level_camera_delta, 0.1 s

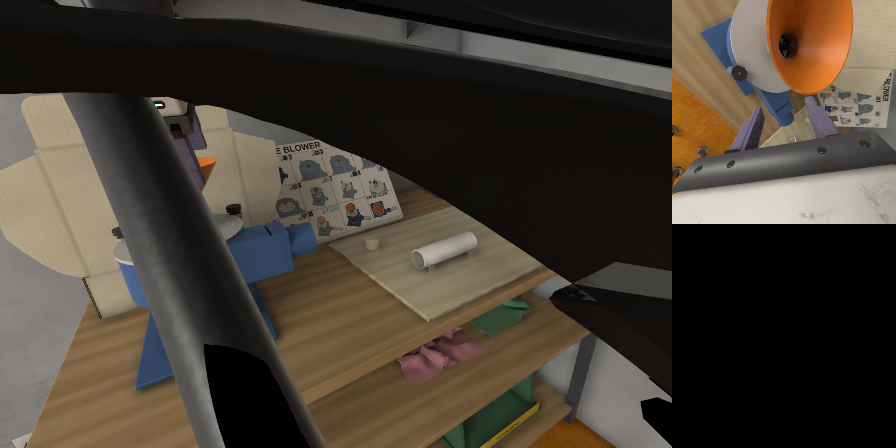R -181 47 388, -11 84 52, -18 -53 82, 58. Base. Camera 362, -3 36 93, 100 9 0

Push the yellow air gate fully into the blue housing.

R548511520496498498500 B500500500
